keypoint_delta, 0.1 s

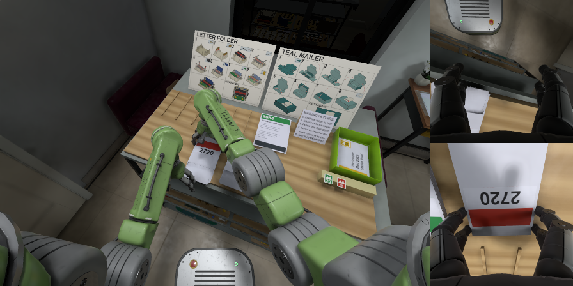R -24 683 474, 0 100 0, -95 0 31, 115, tips 19 -67 147, 18 65 146, -18 65 146, -18 -66 146. L -157 672 279, -9 99 -9, -100 -9 3, 126, tips 18 74 147, 18 -74 147, -18 -74 147, -18 74 147. Base. Head 0 55. Camera 715, 0 82 57, 100 0 0

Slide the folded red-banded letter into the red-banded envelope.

R500502500487500504515501495t500510502i500483503m500482503r500518503 L503495508501500498501500504t500500500i500500500m500500500r500500500 B500500500
